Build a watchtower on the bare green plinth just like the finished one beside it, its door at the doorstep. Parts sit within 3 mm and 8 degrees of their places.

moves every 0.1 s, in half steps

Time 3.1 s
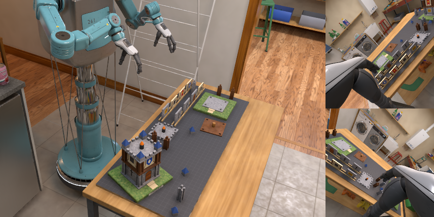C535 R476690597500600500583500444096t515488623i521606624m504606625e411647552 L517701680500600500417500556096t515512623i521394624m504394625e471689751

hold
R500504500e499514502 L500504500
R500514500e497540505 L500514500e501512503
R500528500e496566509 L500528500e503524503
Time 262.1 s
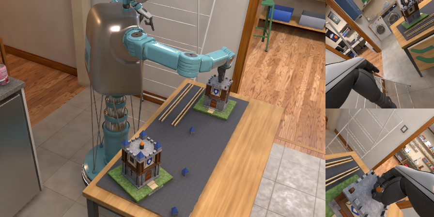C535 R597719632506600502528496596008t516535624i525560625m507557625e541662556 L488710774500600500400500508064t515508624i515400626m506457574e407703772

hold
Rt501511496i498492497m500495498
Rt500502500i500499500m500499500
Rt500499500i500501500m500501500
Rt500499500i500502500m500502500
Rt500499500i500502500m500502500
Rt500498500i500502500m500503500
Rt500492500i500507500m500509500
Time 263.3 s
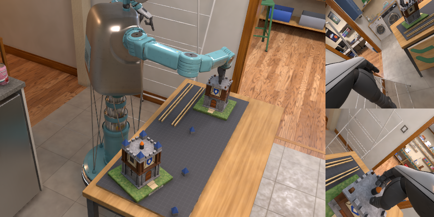C535 R597719632506600502528496596035t516523625i524573626m507572625e541662556 L488710774500600500400500508064t515508624i515400626m506457574e407703772

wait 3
R500498500499500502500
R502492501496500509500
R501476498495500511500
R498446495497502507500
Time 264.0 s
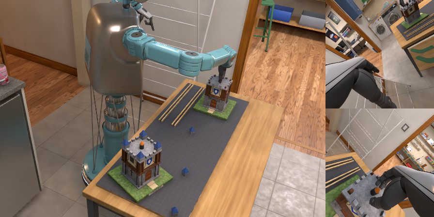C535 R597717632501600500528499596035t516522625i524572626m507572625e542661557 L488710774500600500400500507064t515508624i515400626m506457574e407703772

R489434482499510502500
R472452456500522500500
R459488431500534500500
R451524416500542500500
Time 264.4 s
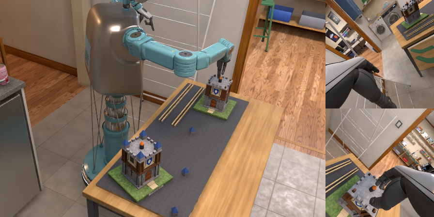C535 R591708623501600500542500591035t516522625i524572626m507572625e534659549 L488710774500600500400500508064t515508624i515400626m506457574e407703772

R446548411500544500500
R444560410502544501500
R445566413501544503500
R449568415499544502500
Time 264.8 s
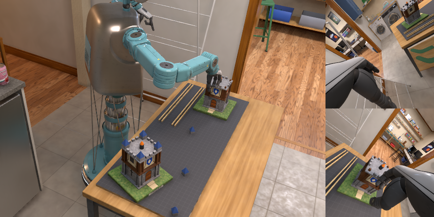C535 R580720605501600500569499573035t516522625i524572626m507572625e513666535 L488710774500600500400500508064t515508624i515400626m506457574e407703772

R450570417499542502500e403526471
R450572417500542500500e404526478
R450572417500542500500e406524485
R449574415500542500500
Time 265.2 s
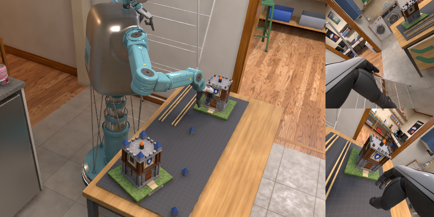C535 R569735587500600500588500548035t516522625i524572626m507572625e493671530 L488710774500600500400500508064t515508624i515400626m506457574e407703772

R450572417498542499500
R457564427497536501500
R468548446500528500500
R480528467500516500500
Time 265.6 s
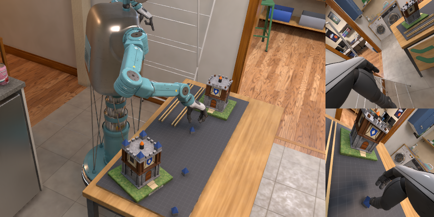C535 R560748572500600500597500523035t516522625i524572626m507572625e478674530 L488710774500600500400500508064t515508624i515400626m506457574e407703772

R491512485500508500500
R498504495e495508502
hold
hold
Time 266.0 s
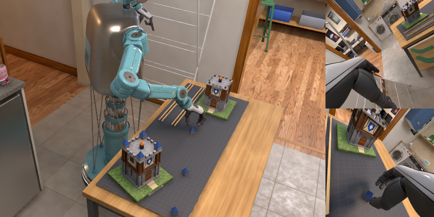C535 R558750570500600500598500520035t516522625i524572626m507572625e476675531 L488710774500600500400500507064t515508624i515400626m506457574e407703772

hold
R499512502
R497526501499500502500
R499538502
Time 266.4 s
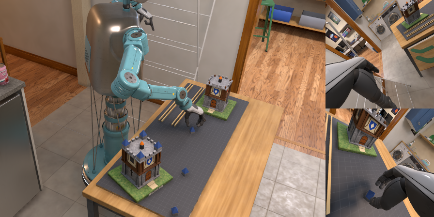C535 R558752570500600500598500520035t516522625i524572626m507572625e477676531 L488710774500600500400500508064t515508624i515400626m506457574e407703772

R500544500
R500534500e518502499
R500520500e514494498
hold
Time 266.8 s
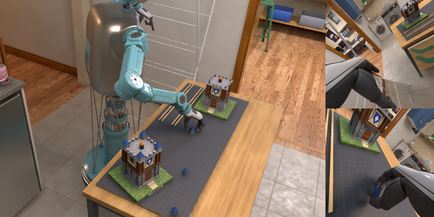C535 R558759570500600500598500520035t516522625i524572626m507572625e480677531 L488710774500600500400500508064t515508624i515400626m506457574e407703772

hold
hold
Rt500507500i500494500m500495500
hold
Rt499507500i500494500m500495500
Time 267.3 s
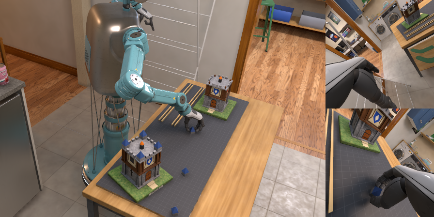C535 R558759570500600500598500520026t516527625i524568626m507568625e481677531 L488710774500600500400500508064t515508624i515400626m506457574e407703772

Rt499505500i500494500m500495500
Rt500505500i500494500m500495500
Rt500502499i500498499m500499499
Rt501507498i499498499m500498499
